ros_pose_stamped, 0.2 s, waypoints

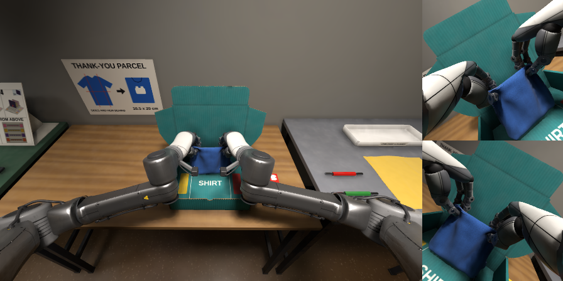R 633 -51 950, 48 20 -86, 84 17 51, 3, tips 18 45 132, 25 64 135, 7 65 136, -11 60 130. L 634 59 950, 47 -21 -86, -84 18 -51, 3, tips 18 -46 132, 25 -64 136, 7 -65 136, -11 -59 131. Base. Head 0 42. Camera 139 0 1445, 74 0 -67, 0 -100 0
right_pose: {position: {x: 0.6334, y: -0.0507, z: 0.9504}, orientation: {x: 0.600, y: 0.754, z: 0.237, w: 0.127}}
right_gripper: {position: 0.0031}
right_thumb: {thumb_x: 0.0178, thumb_y: 0.0453, thumb_z: 0.1323}
right_index: {index_x: 0.0254, index_y: 0.0639, index_z: 0.1354}
right_middle: {middle_x: 0.0068, middle_y: 0.0654, middle_z: 0.1356}
right_ring: {ring_x: -0.0114, ring_y: 0.0595, ring_z: 0.1304}
left_pose: {position: {x: 0.6342, y: 0.0590, z: 0.9504}, orientation: {x: -0.596, y: 0.757, z: -0.237, w: 0.126}}
left_gripper: {position: 0.0025}
left_thumb: {thumb_x: 0.0179, thumb_y: -0.0457, thumb_z: 0.1325}
left_index: {index_x: 0.0250, index_y: -0.0639, index_z: 0.1356}
left_middle: {middle_x: 0.0065, middle_y: -0.0649, middle_z: 0.1357}
left_ring: {ring_x: -0.0113, ring_y: -0.0586, ring_z: 0.1311}
base: {forward: 0.0000, left: 0.0000, turn_left: 0.000}
head: {pan: -0.002, tilt: 0.732}

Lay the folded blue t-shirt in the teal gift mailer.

right_pose: {position: {x: 0.6176, y: -0.0506, z: 0.9447}, orientation: {x: 0.605, y: 0.757, z: 0.223, w: 0.109}}
right_gripper: {position: 0.0000}
right_thumb: {thumb_x: 0.0189, thumb_y: 0.0606, thumb_z: 0.1261}
right_index: {index_x: 0.0228, index_y: 0.0524, index_z: 0.1313}
right_middle: {middle_x: 0.0065, middle_y: 0.0592, middle_z: 0.1329}
right_ring: {ring_x: -0.0113, ring_y: 0.0584, ring_z: 0.1300}
left_pose: {position: {x: 0.6184, y: 0.0595, z: 0.9444}, orientation: {x: -0.602, y: 0.759, z: -0.224, w: 0.109}}
left_gripper: {position: 0.0000}
left_thumb: {thumb_x: 0.0189, thumb_y: -0.0606, thumb_z: 0.1264}
left_index: {index_x: 0.0229, index_y: -0.0513, index_z: 0.1307}
left_middle: {middle_x: 0.0061, middle_y: -0.0582, middle_z: 0.1331}
left_ring: {ring_x: -0.0113, ring_y: -0.0583, ring_z: 0.1310}
